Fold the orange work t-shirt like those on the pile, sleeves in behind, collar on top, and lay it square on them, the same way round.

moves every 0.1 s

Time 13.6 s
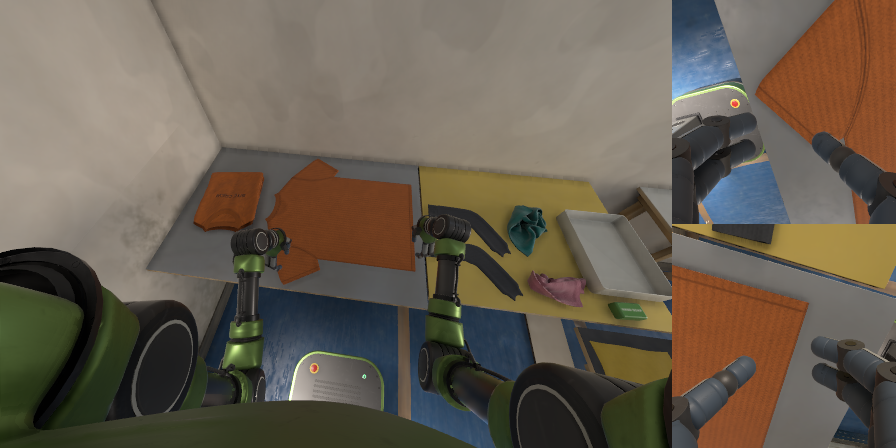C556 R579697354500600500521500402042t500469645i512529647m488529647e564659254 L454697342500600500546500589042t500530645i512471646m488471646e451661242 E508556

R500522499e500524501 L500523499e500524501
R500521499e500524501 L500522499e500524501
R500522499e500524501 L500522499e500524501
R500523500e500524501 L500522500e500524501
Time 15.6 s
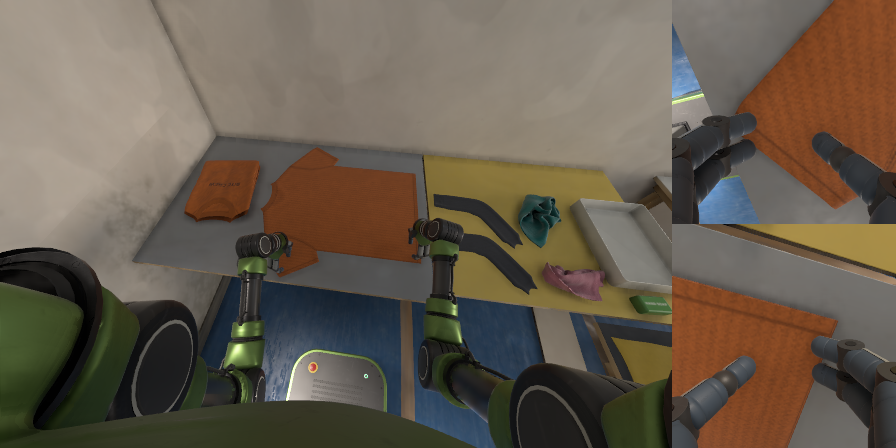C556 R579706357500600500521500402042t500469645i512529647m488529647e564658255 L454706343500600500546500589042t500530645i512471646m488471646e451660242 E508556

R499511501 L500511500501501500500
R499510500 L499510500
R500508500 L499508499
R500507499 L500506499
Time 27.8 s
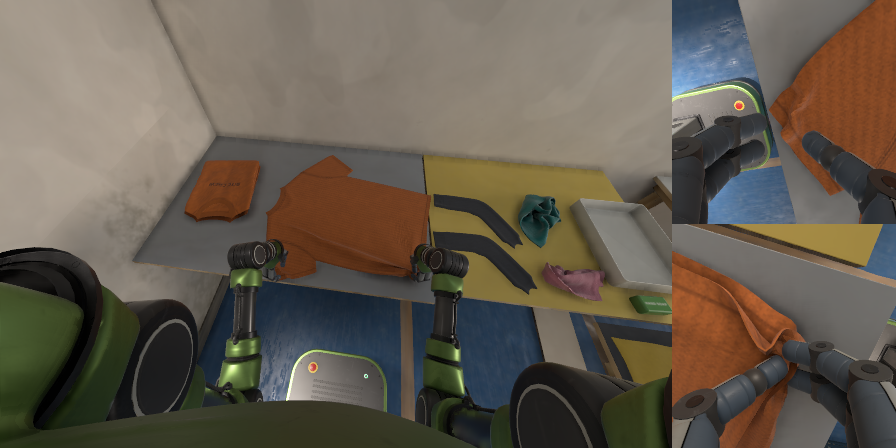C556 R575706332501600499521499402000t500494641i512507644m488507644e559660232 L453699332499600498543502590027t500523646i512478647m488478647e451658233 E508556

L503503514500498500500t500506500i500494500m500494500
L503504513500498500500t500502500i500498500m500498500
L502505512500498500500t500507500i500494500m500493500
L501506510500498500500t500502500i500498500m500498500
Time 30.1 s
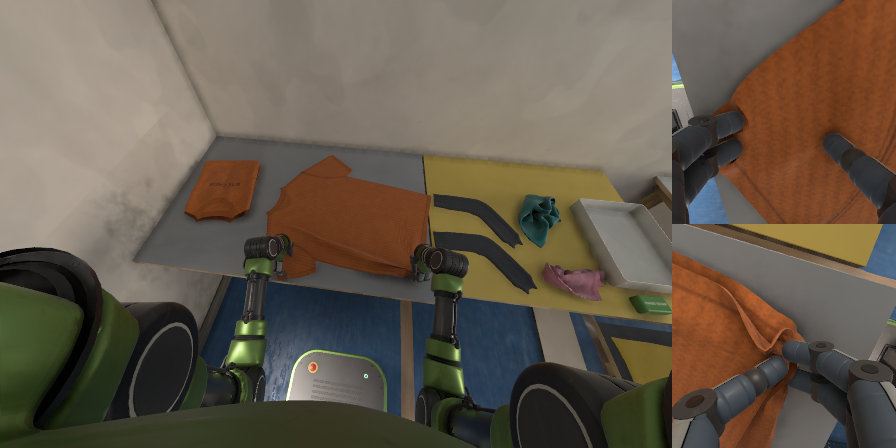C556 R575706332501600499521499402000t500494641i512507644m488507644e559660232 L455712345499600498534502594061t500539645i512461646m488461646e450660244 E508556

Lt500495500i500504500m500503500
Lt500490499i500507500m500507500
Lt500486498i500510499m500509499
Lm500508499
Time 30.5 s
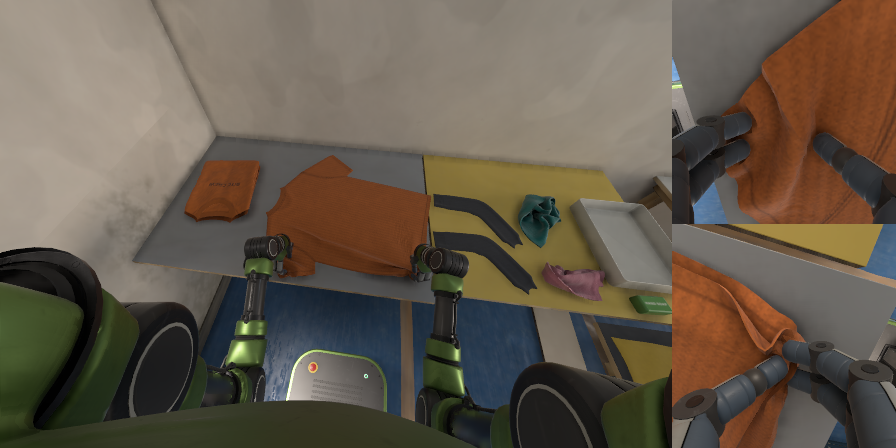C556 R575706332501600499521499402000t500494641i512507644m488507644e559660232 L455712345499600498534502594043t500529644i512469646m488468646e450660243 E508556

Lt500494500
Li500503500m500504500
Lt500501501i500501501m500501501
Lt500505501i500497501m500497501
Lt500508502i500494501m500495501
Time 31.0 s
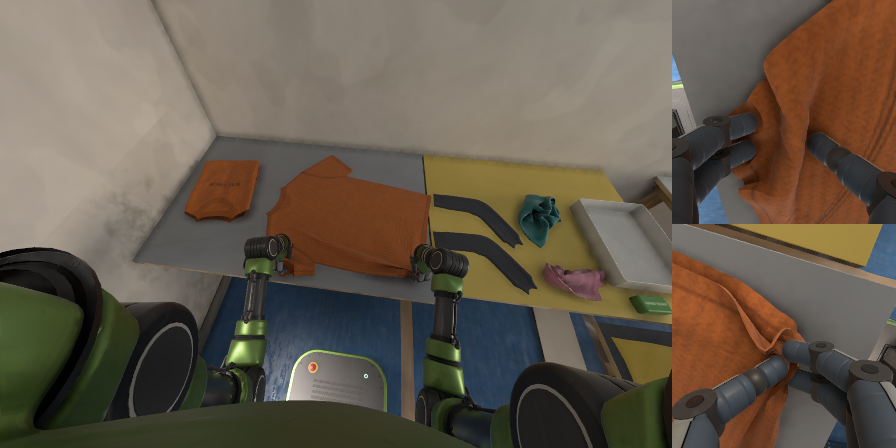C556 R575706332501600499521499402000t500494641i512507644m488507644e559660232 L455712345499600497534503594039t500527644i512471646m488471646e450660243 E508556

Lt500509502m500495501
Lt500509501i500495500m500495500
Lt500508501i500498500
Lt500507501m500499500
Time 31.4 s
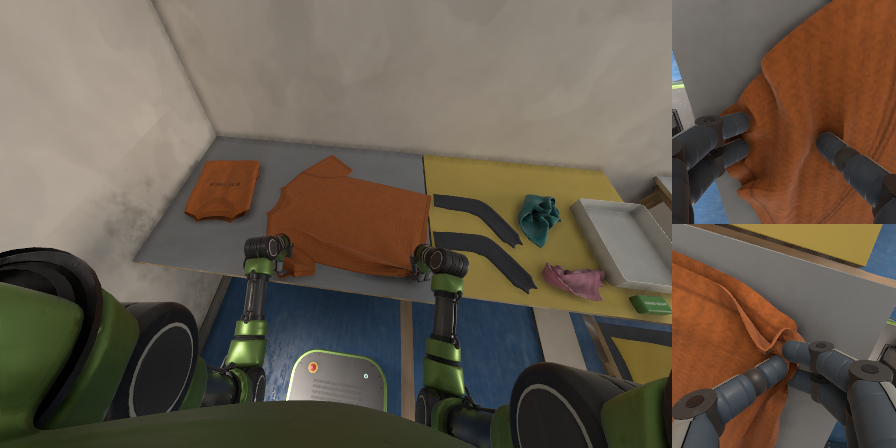C556 R575706332501600499521499402000t500494641i512507644m488507644e559660232 L455712345499600498534502594051t500534645i512466646m488466646e450660244 E508556

Lt500502501i500502500m500502500
Lt500494499i500505499m500505499
Lt500484496i500511498m500512498
L500502498498500501500t500473491i500519495m500519495
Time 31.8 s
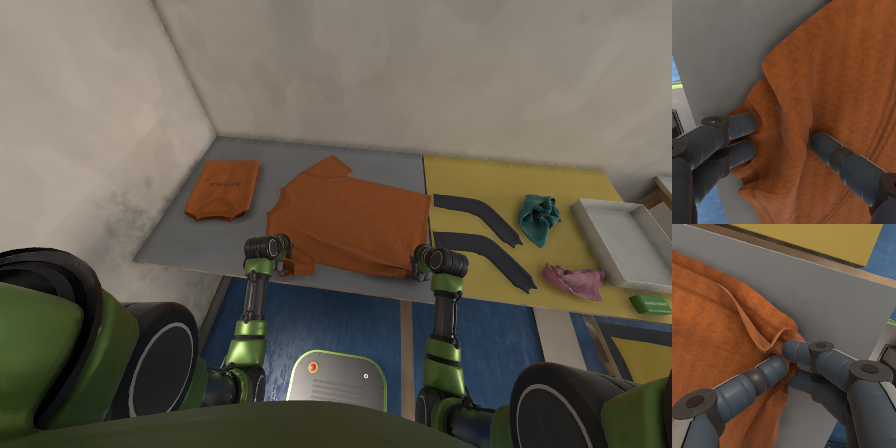C556 R575706332501600499521499402000t500494641i512507644m488507644e559660232 L455712345499600498534503594034t500525643i512474645m488474645e450660243 E508556

Lt500472489i500522494m500522494
Lt500483495i500515497m500515497
Lt500495501i500506500m500506500
Lt500504504i500499502m500498502
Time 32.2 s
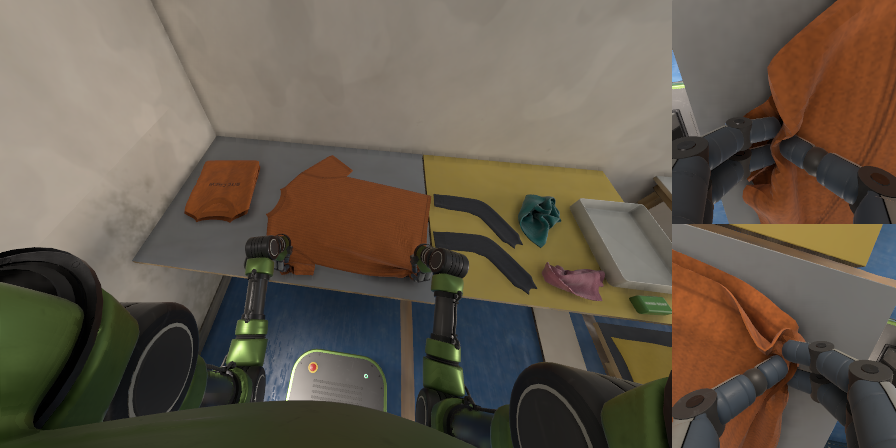C556 R575706332501600499521499402000t500494641i512507644m488507644e559660232 L455712344499600496534504594000t500506638i512489642m488489642e450660244 E508556

Lt500512506i500493503m500493503
Lt500519507i500487504m500487504
Lt500514505i500491503m500491503
Lt500510503i500493502m500493502
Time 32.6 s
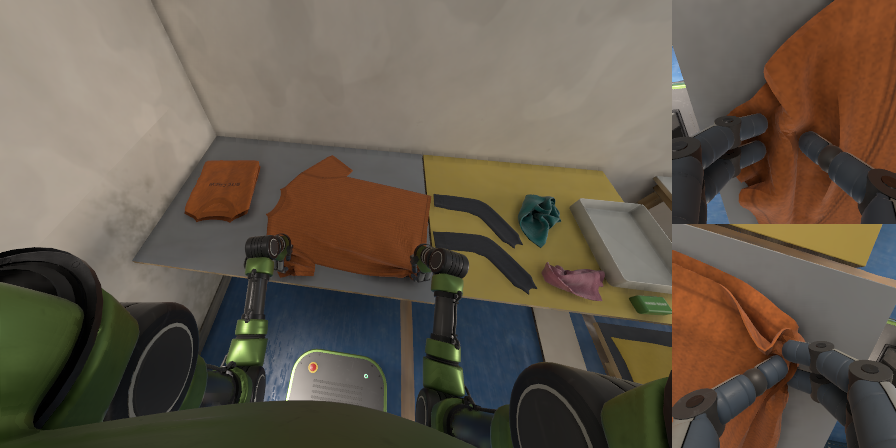C556 R575706332501600499521499402000t500494641i512507644m488507644e559660232 L455712345499600496534504594025t500521645i512479646m488479646e450660244 E508556

L500501499499500500500t500505502i500498501m500498501
Lm500500501
Lt500501501i500502500m500503500
Lt500493498i500507498m500507498
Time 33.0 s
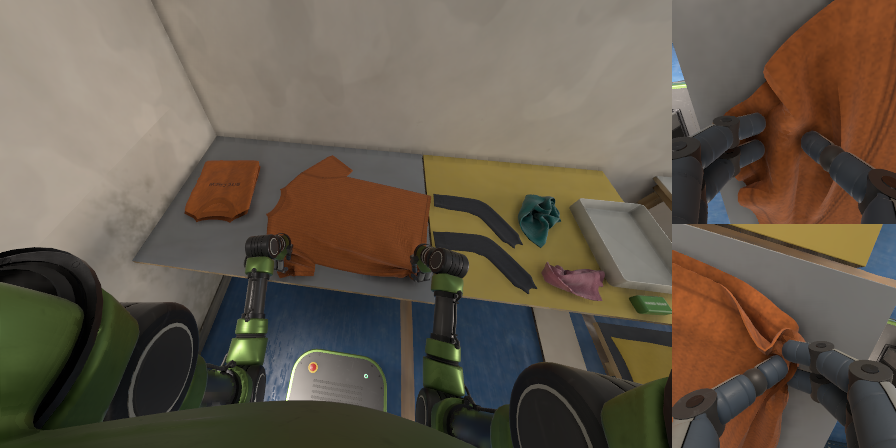C556 R575706332501600499521499402000t500494641i512507644m488507644e559660232 L455712345499600496534504594026t500521645i512478647m488479647e450660244 E508556

Lt500482493i500515495m500514495
L499502498499500500500t500473487i500522492m500521492
Lt500476487i500520492m500520492
L500499499499500501500t500486493i500513495m500513495
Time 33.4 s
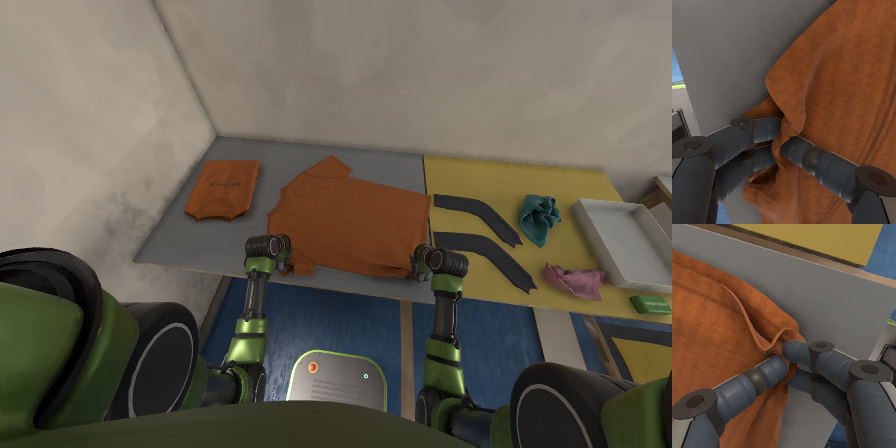C556 R575706332501600499521499402000t500494641i512507644m488507644e559660232 L455712344499600495534505594000t500506639i512491642m488492642e450660244 E508556

Lt500490496i500510497m500509497
L500500499i500509497
Lt500487495i500511496m500511496
L500500499499500500500t500485492i500514494m500514494
Lt500483491i500516493m500516493
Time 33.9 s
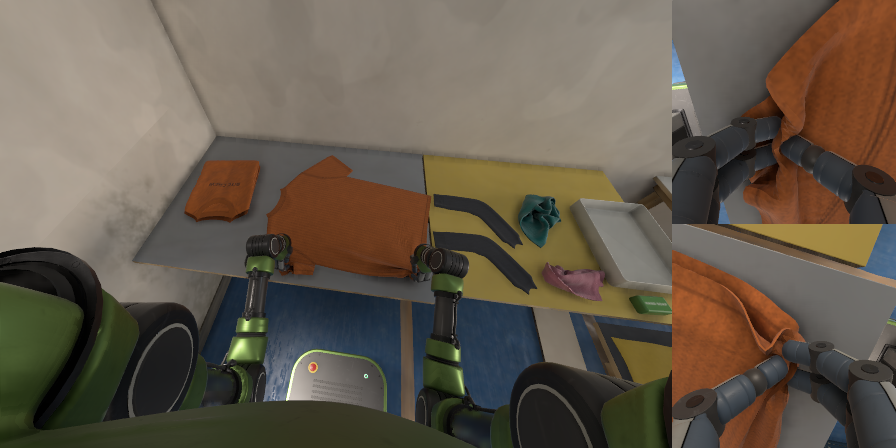C556 R575706332501600499521499402000t500494641i512507644m488507644e559660232 L455713344498600494534506594000t500505640i512491644m488492644e450660245 E508556

L500500500t500481489i500518492m500517492
Lm500517492
L500501499499500500500
Lt500480488i500518491m500517491
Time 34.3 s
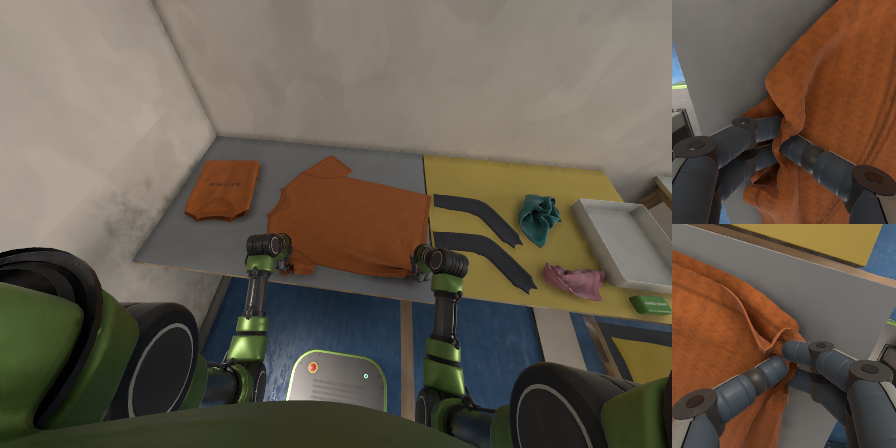C556 R575706332501600499521499402000t500494641i512507644m488507644e559660232 L455713345498600493534507594000t500505640i512492644m488492644e450660246 E508556

hold
L500501499499500500500
hold
hold
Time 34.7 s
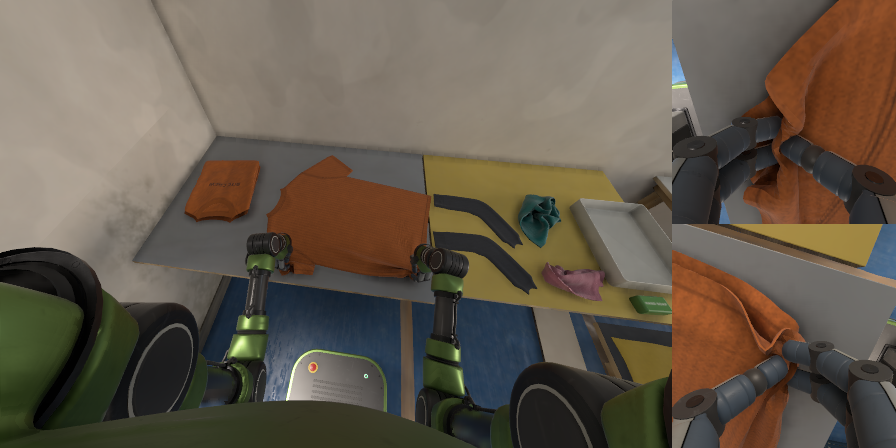C556 R575706332501600499521499402000t500494641i512507644m488507644e559660232 L455713345498600492533508594000t500505640i512492644m488492644e450660246 E508556

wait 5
L500500497
R499499499 L499499495
L499497492
R499498498 L498495488
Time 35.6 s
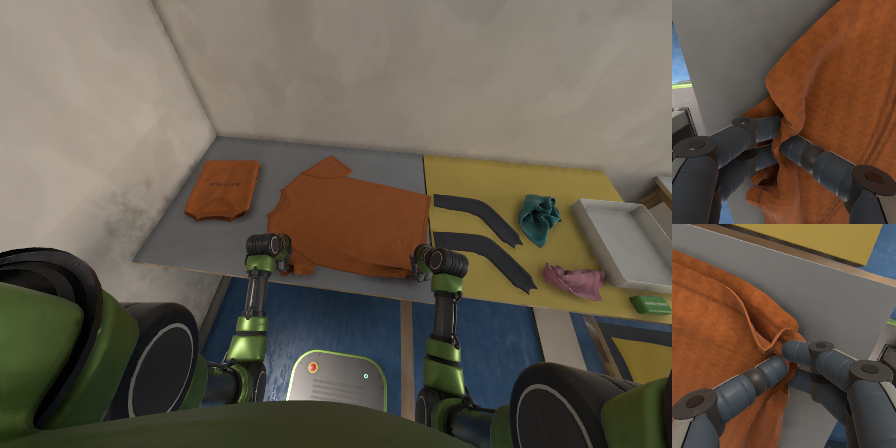C556 R575706332501600499521499402000t500494641i512507644m488507644e559660231 L455712343498600492533509594000t500505640i512492644m488492644e450660245 E508556

R498498497 L498493484501500500500
R498497497 L498491482
R498496497 L498489480
R498496497 L498487480
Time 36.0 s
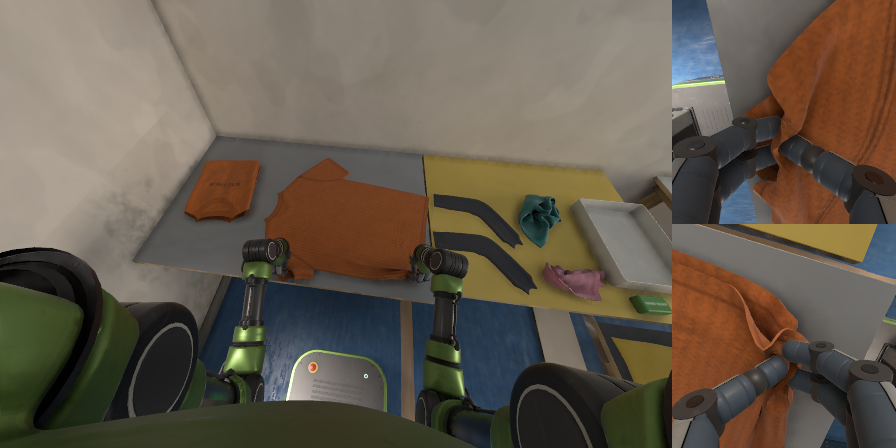C556 R575705331501600499521499402000t500494641i512507644m488507644e559660231 L454709337498600493533508594000t500505640i512492644m488492644e450659239 E508556

R498496497 L498486481501500500500
R498496497 L498485482
R498496498 L498485483
R498496498 L498484484
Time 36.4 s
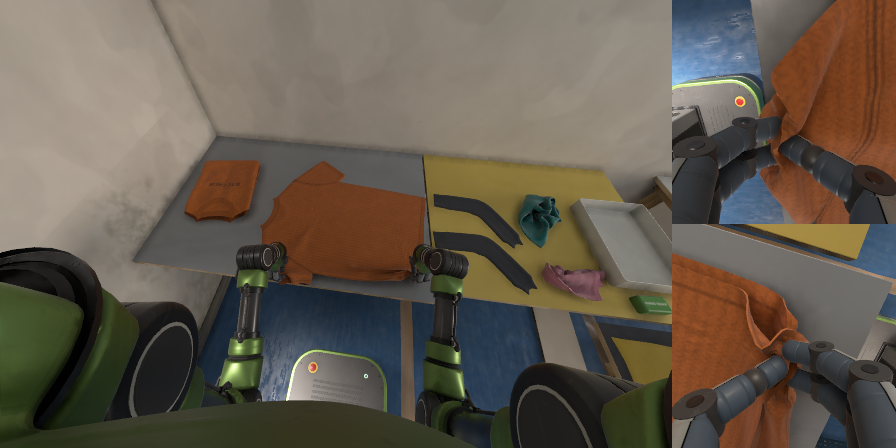C556 R574704330501600499521499402000t500494641i512507644m488507644e558660230 L453704331498600494533507594000t500505640i512492644m488492644e451658232 E508556

R498495498 L499483486
R498495498 L499482488
R498495498 L499482489501500499500
R498495497 L499481490
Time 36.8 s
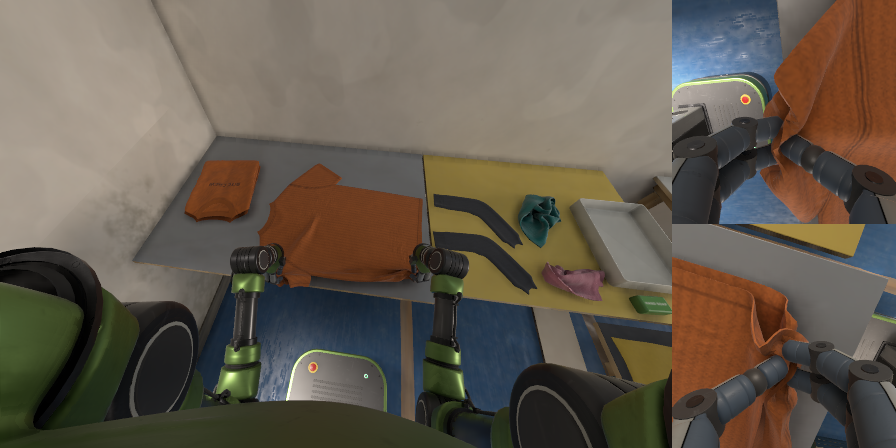C556 R573702330501600499521499402000t500494641i512507644m488507644e558660230 L453698327498600494533506594000t500505640i512492644m488492644e451657229 E508556

R498494497 L499480491
R498494498 L499479492
R498494499 L499478494
R498493499 L500477496501500500500
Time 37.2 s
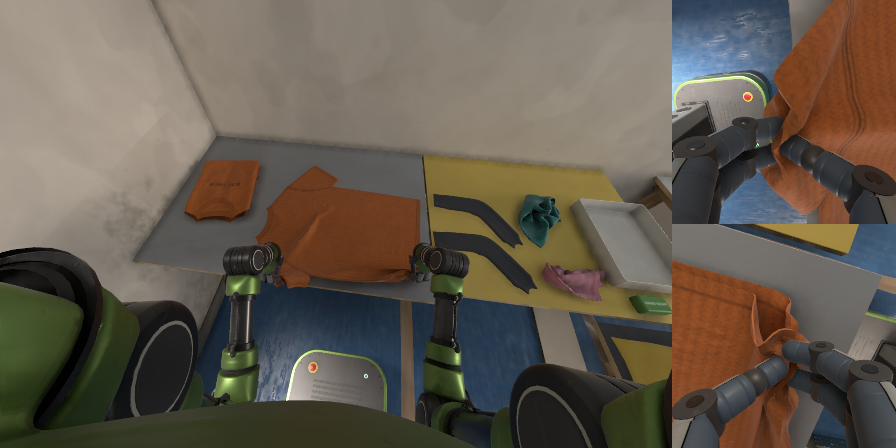C556 R573700330501600499521499402000t500494641i512507644m488507644e558660230 L453691324499600495533505594000t500505640i512492644m488492644e451657227 E508556

R498493499 L500476497
R498493498 L500476498
R499493498 L500476499
R499493499 L500476500
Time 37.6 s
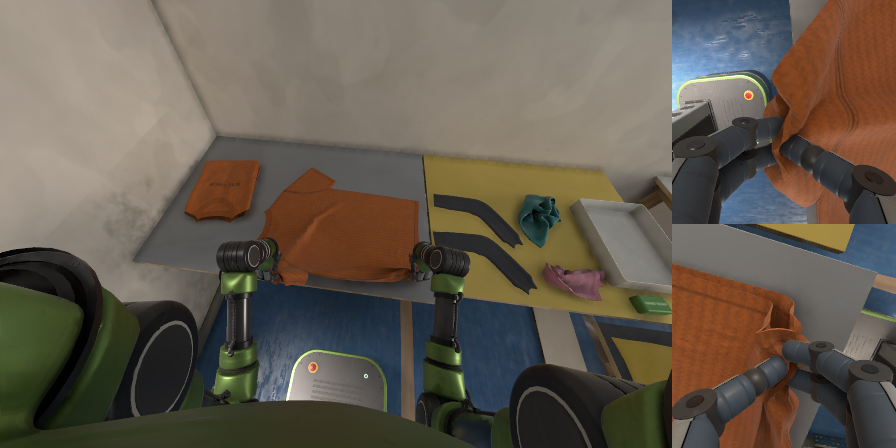C556 R572698329501600499521499402000t500494641i512507644m488507644e558660230 L453682323499600496533505594000t500505640i512492644m488492644e451657229 E508556

R499494499 L501479501501500500500
R499495499 L501483501
R499497499 L500488501
L500492500
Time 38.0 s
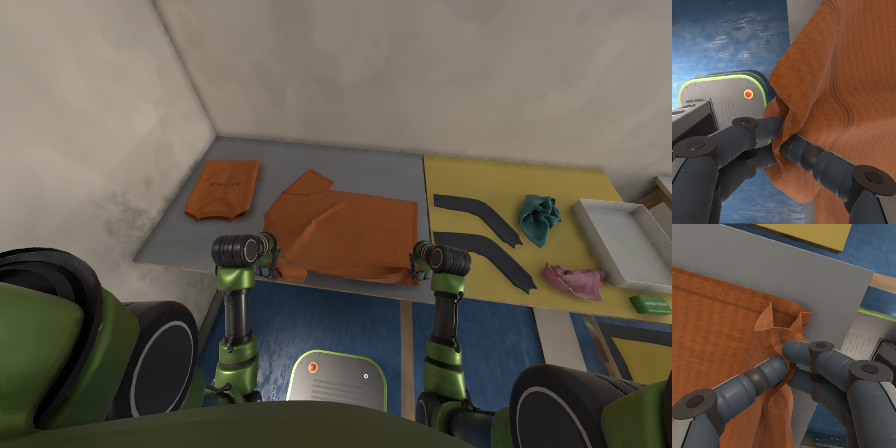C556 R572696329501600499521499402000t500494641i512507644m488507644e559660230 L453676324498600497533504594000t500505640i512492644m488492644e451658233 E508556

L500495500
R500499499
hold
hold
hold
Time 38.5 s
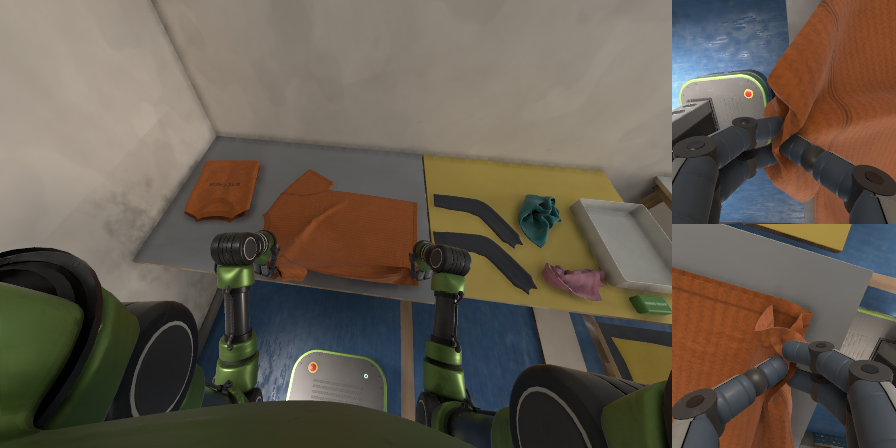C556 R571696329501600499521499402000t500494641i512507644m488507644e559660230 L453674324499600496533504594000t500505640i512492644m488492644e451658234 E508556

R500499500 L500500500
R500499501499500500500 L500500503
R501498503 L501499507499500500500
R501498505498500501500 L501499512498500500500
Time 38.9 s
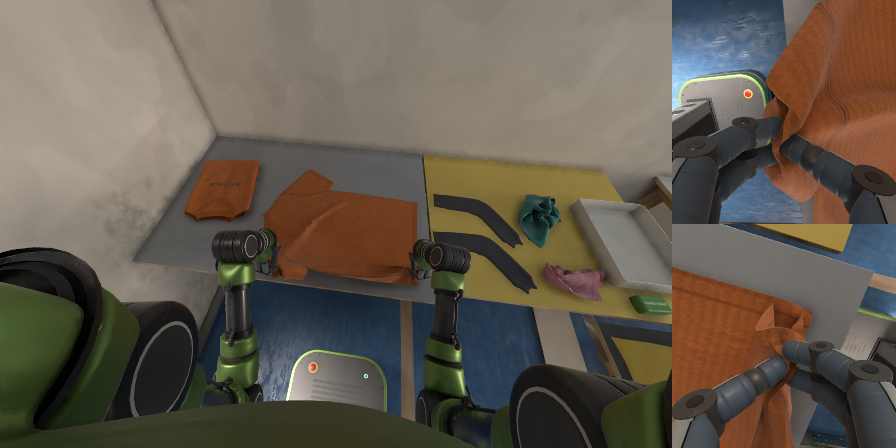C556 R572696330501600498521498402000t500494641i512507644m488507644e559660232 L453674326499600496533504594000t500505640i512492644m488492644e451659235 E508556

R501498507497500501500 L502500517497501500500
R502498509496500501500 L502501521496501500500
R502498510495500501500 L503502524495501500500
R502498511495500501500 L503502526495501500500
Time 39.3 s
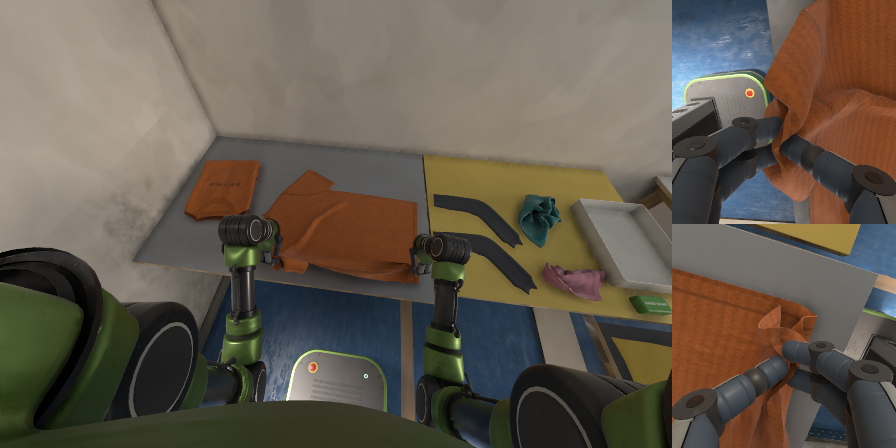C556 R572695334499600492521493403000t500494641i512507644m488507644e560660238 L454675334498600490534510593000t500505640i512492644m488492644e450660246 E508556

R502498512494500501500i500482491 L503503527495501500500
R502499512494500500500 L502504527495501500500
R503500512494500500500 L502505526495501501500
R502500512495500501500 L502506526495501501500
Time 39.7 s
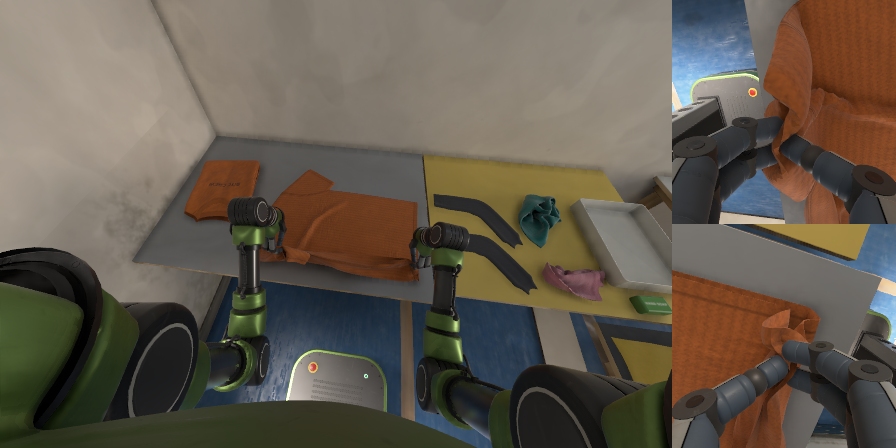C556 R573695338499599485521485403000t500494641i512507644m488507644e562659246 L455677344498599483535516592000t500505640i512492644m488492644e450659259 E508556

R502500512495500501500t500522487 L502507525495500500500
R502501512495500501500 L502508524495500500500
R502501512494500501500 L502508522495501500500
R502502512494500501500 L503509522495501501500
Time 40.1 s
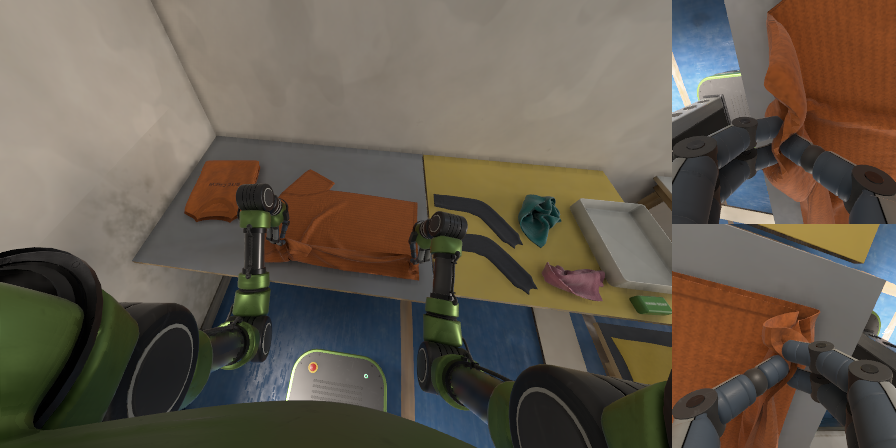C556 R574696342497598479522480404000t500495641i512507644m488508644e563658254 L456680352497597477536522591000t500505640i512492644m488492644e450658270 E508556

R502502512494500501500 L502511521495501501500
R502503511495500501500 L502512520495501501500
R502503511495500501500m500481490 L502513519495501500500
R502504511495500501500 L502513519495501500500
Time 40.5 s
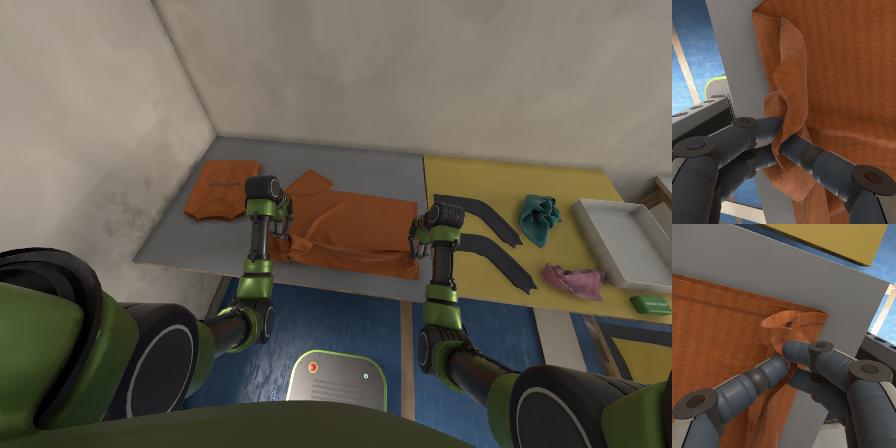C556 R575697347496596471522472406000t500495641i512507644m488508644e565656262 L457685360496595469537530588000t500505640i512492644m488492644e451655279 E508556

R502505511494500501500 L501514518495501500500
R502505511494500500500 L501515517495501500500
R502505511495500500500 L501517516495500500500
R501506510495500501500 L501517515495500501500
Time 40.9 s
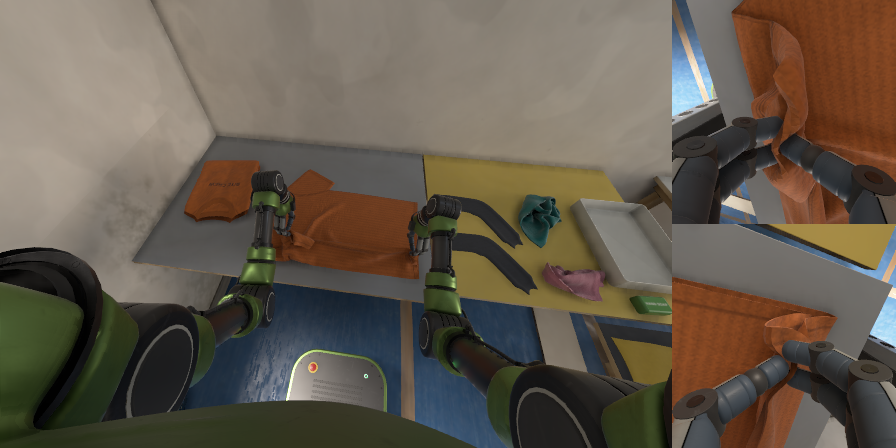C556 R575699351495593464522465409000t500495641i512507644m488508644e566653270 L457691367496593462537536585000t500505640i512491644m488492644e451652287 E508556

R501507510495500501500 L501518514495501501500m500518491
R501507510495500501500 L501518513495501500500
R502506510495500501500 L501518512496501500500
R501506508495500501500 L501517510497501500500
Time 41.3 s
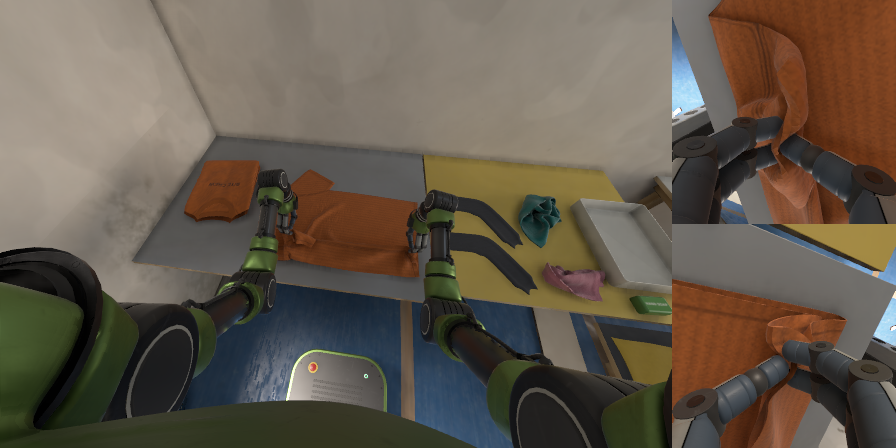C556 R576702354494590458523460411000t500495641i512507644m488508644e567649277 L458697371495590457538542583000t500505640i512491644m488492644e451649295 E508556

R501505507496500500500i500481490 L501515507497501500500
R501504505497500500500 L501511505498500500500
R500503503 L500507503498500500500
L500504502
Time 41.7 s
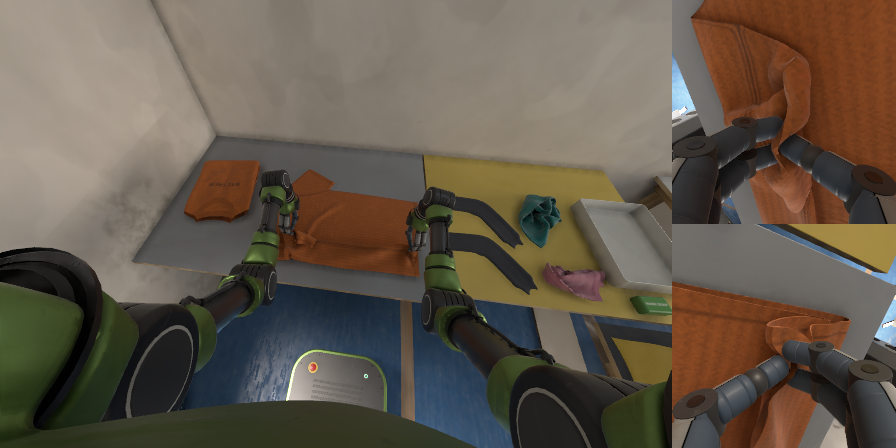C556 R576704357494588454523456413000t500495641i512507644m488508644e568647281 L458702374494588453539545581000t500505640i512491644m488492644e452646298 E508556

R500500500
R500500499500500500500 L500501500
L500500499
hold
hold
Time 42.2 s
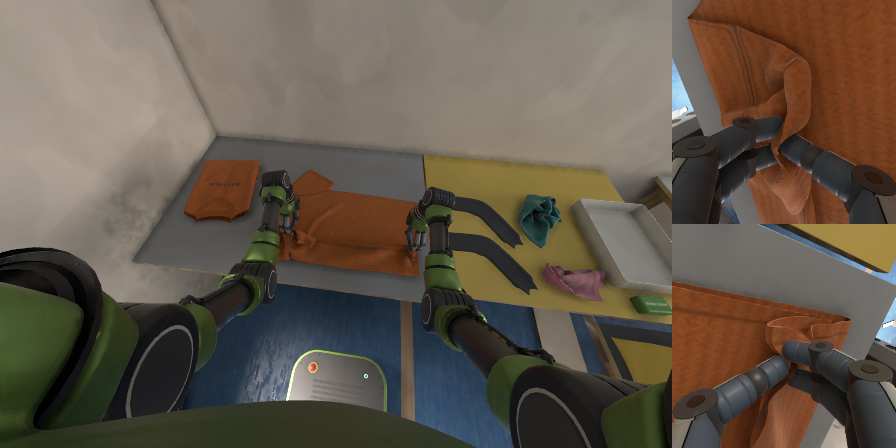C556 R576704357494588454523456413000t500495641i512507644m488508644e568647282 L458703374494588453539545581000t500505640i512491644m488492644e452646299 E508556

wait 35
R500501497 L500501498
R500503495 L500503497
R500505494 L499504496
R499506494 L499505496
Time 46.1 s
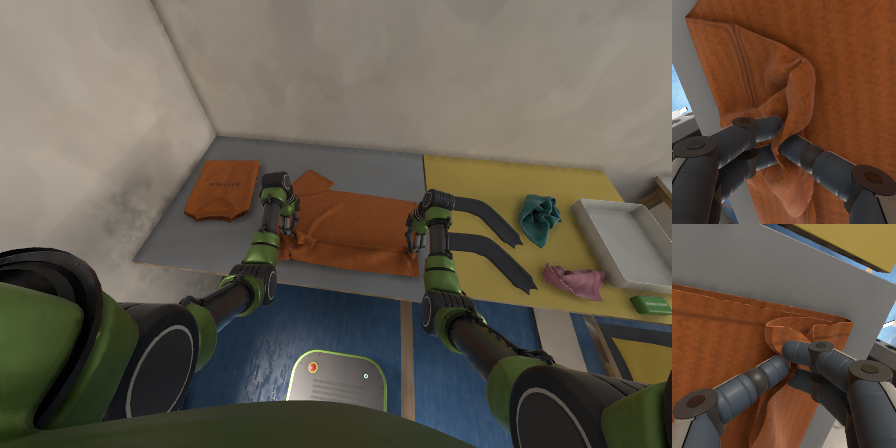C556 R576705355494588454523456413000t500495641i512507644m488508644e568647281 L458704373494588453539545581000t500505640i512491644m488492644e452646299 E508556

R499506494 L499505496
R499505494i500482491 L500504496t500483490i500517492m500516492
Rt500515492i500487494m500486494 L500502498t500486493i500514494m500513494
R500500499t500501500i500499499m500498499 L500499500t500488494i500512495m500511495
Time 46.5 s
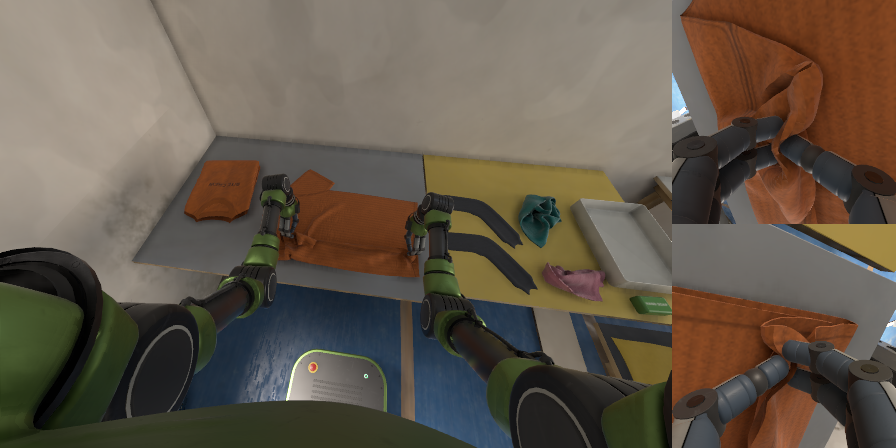C556 R576707354494588454523456413000t500495642i512507644m488508645e568648279 L458706373494588453539545581000t500505641i512491644m488492644e451647298 E508556

R500498502t500490504i500507502m500506502 L500498501t500493497i500508497m500507497
R501497502t500487504i500509502m500509502 L500497502t500505502i500498500m500498500
R500497502t500486503i500510502m500510502 L501497502t500512504i500492502m500491502
R500497502t500494501i500505501m500506501 L501497502t500514505i500491502m500490503
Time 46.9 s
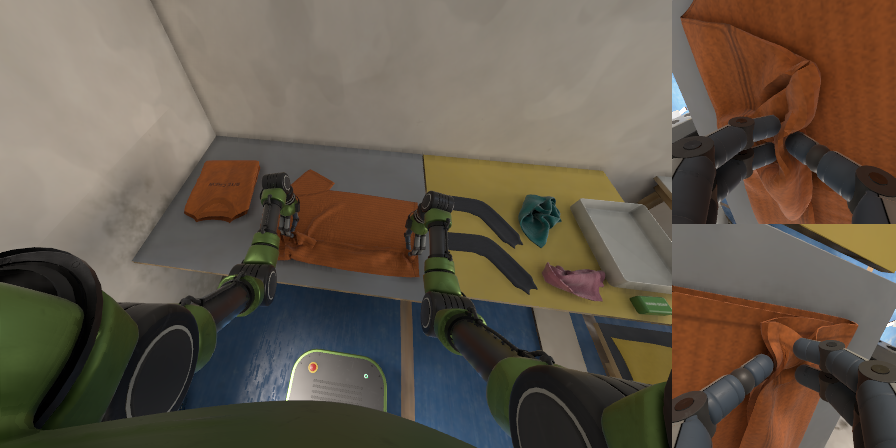C556 R576707355494588454523456413018t500481646i512517646m488516647e568648280 L458705374494588453539545581009t500513643i512487646m488487645e451646299 E508556

R500497502t500496500i500505500m500505500 L501497502t500513503i500490502m500490502
R501497502t500497500i500504500m500504500 L500497502t500507501i500494501
R501497502t500496500i500505500m500504500 L500497502t500505500i500495500m500495500
R501497502t500496500m500504500 L500497502t500503500i500496500m500496500
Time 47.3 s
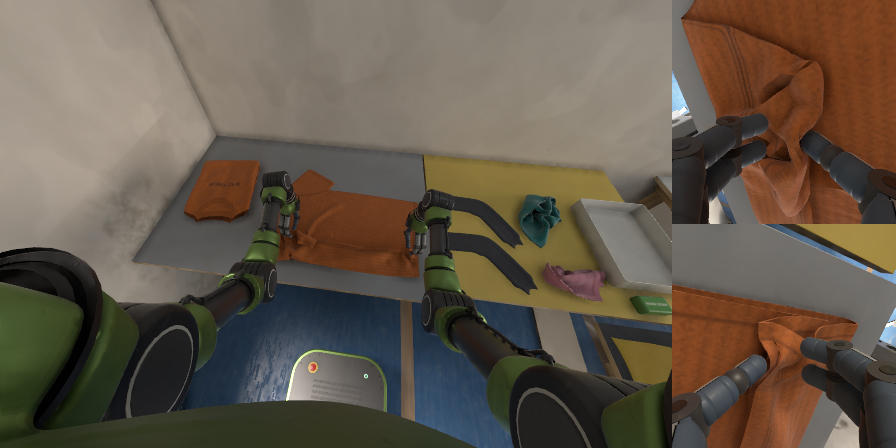C556 R576706356494588454523456413027t500477646i512522646m488521647e568647281 L458704375494588453539545581027t500523645i512479647m488479647e452646300 E508556

R500497502t500496500i500504500m500504500 L500497502t500504500i500495500m500496500
R500497502t500497500i500504500m500504500 L500497502t500504500m500496500
R500497501t500496500i500505500m500505500 L500497501t500504500i500496500m500495500
R500497501 L501497501t500503500i500496500
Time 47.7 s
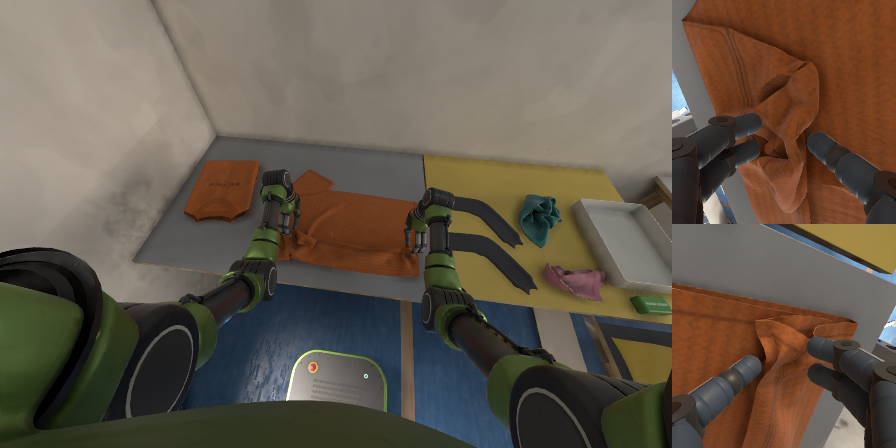C556 R576705357494588454523456413036t500473646i512526647m488526647e568646282 L458703376494588453539545581037t500527646i512474647m488474647e452645301 E508556

R500497502t500495500i500504500m500505500 L501497502t500504500i500495500m500496500
R500497502i500503500m500503500 L501497502m500497500
R501496503501500500500t500498500 L500496503501500500500
R501494504502500500500 L500494503503500500500
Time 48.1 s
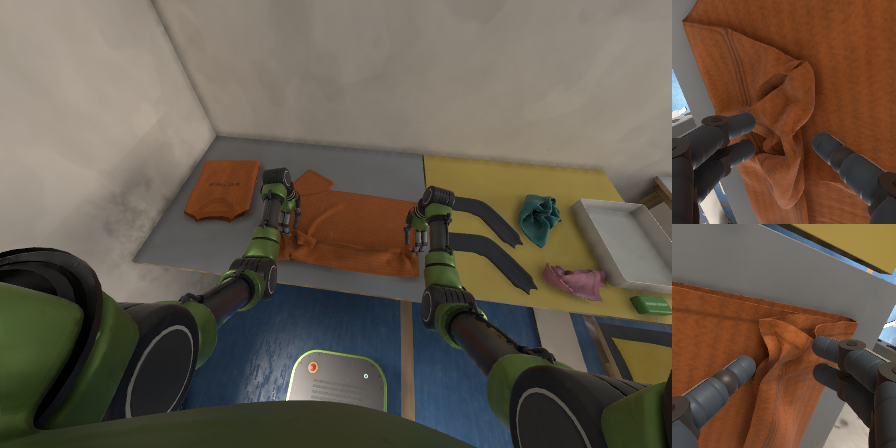C556 R576704358494589454523457413043t500469646i512530647m488530647e568646283 L458702377494589454539544581044t500531646i512470647m488470647e452644302 E508556

R501489507505500499500 L501489506505500500500
R501485509507500499500 L501485509507500499500
R502482511508500499500 L502483511508500499500
R502481512508500499500 L502483512508500499500
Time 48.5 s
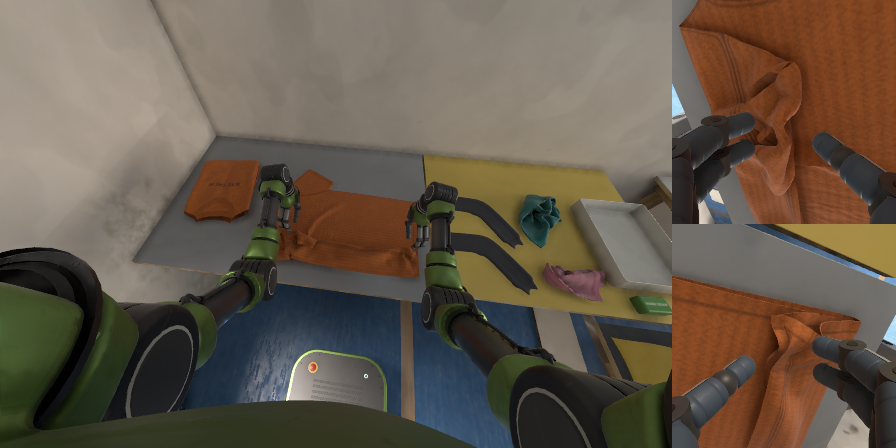C556 R577699362495592462522464410043t500469646i512530647m488530647e568646283 L459697381495592462539537584044t500531646i512470647m488470647e452645301 E508556

R502481512509500499500 L502482512509500499500
R502481513509500499500 L502482513509500499500
R502481512509500499500 L501482513509500499500
R502481512509500499500 L501482513509500499500
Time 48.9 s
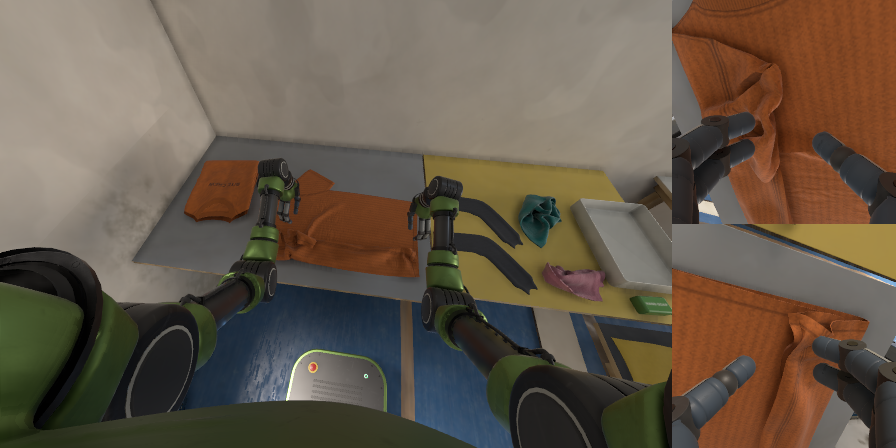C556 R578692368496596472522474406043t500469646i512530647m488530647e568646282 L459691386496596472539527588044t500531646i512470647m488470647e452645300 E508556

R501481512508500499500 L501482512508500499500
R501482512508500499500 L502483511508500499500
R501485509507500499500 L502486509507500499500
R501490506 L501491506
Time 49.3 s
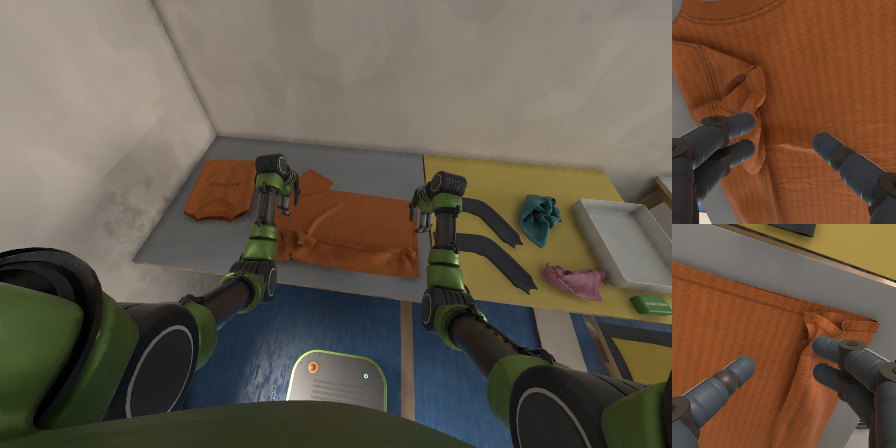C556 R578687372497598481522482404043t500469646i512530647m488530647e568646282 L460686390497598481540519590044t500531646i512470647m488470647e452645300 E508556

R501495502502500500500 L500495502502500499500
hold
R500499499 L500499499
hold
hold
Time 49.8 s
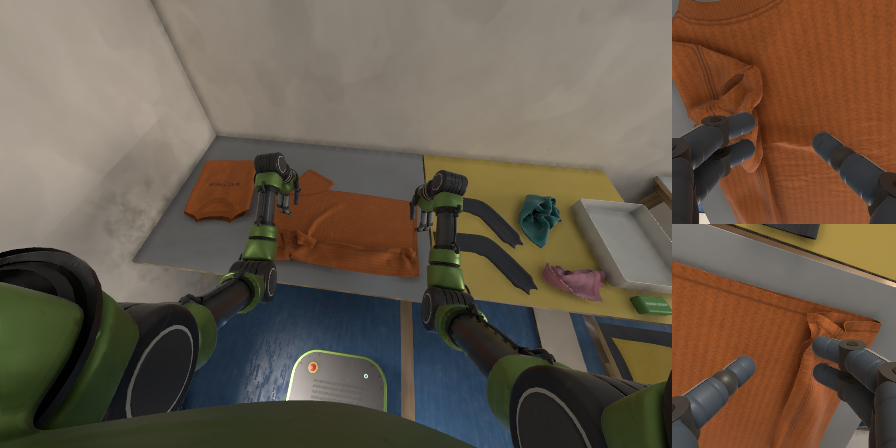C556 R578686373497598482522483404043t500469646i512530647m488530647e568646282 L460685391498598482540517590044t500531646i512470647m488470647e452645300 E508556

L497499495501500500500
L493499491t500499500i500501500m500501500
L487500482502501500500
L482500475502501500500
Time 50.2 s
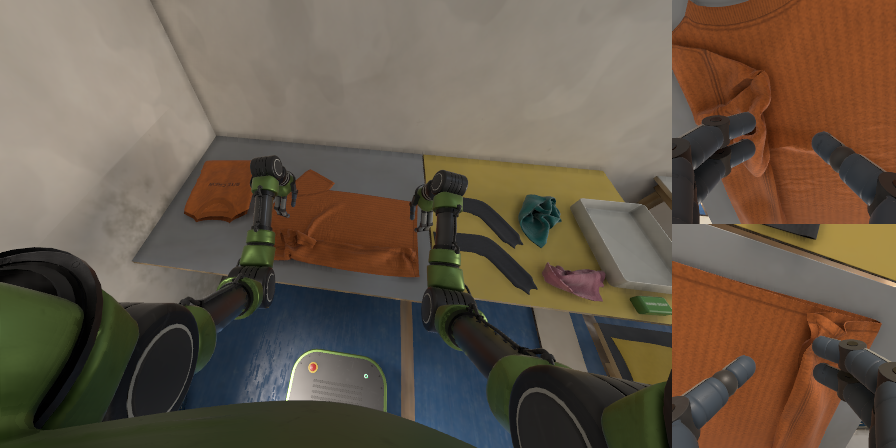C556 R578686373497598482522483404043t500469646i512530647m488530647e568646282 L457685387498599484540515590043t500530646i512470647m488471647e451647297 E508556

L478501469503501500500t500495499i500504499m500504499
L476502468503501500500t500498500i500503500m500502500
L476504468503502500500t500494499i500505499m500505499
L477506470503502500500t500500501i500501500m500501500
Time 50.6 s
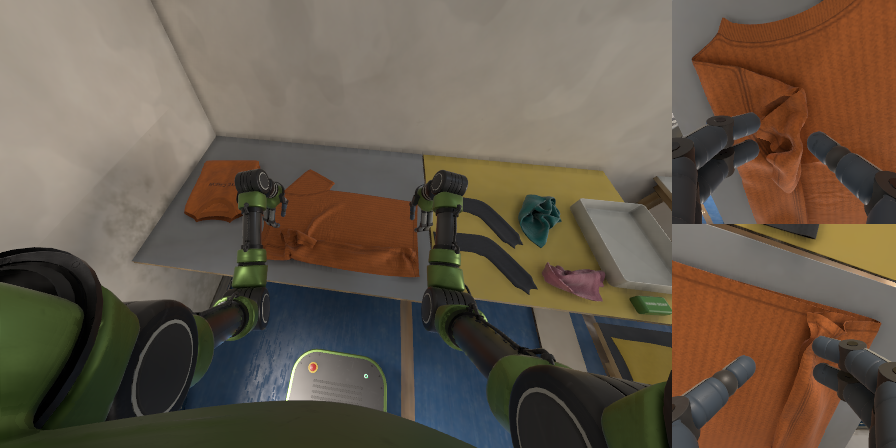C556 R578685373497598482522483404043t500469646i512530647m488530647e568646282 L448686376498599488542511590034t500526645i512474646m488474646e448653286 E508556

L480508472503502500500
L481509473503501500500t500501500
L483510475503501499500i500501500m500501500
L483512477503502499500i500499500m500499500
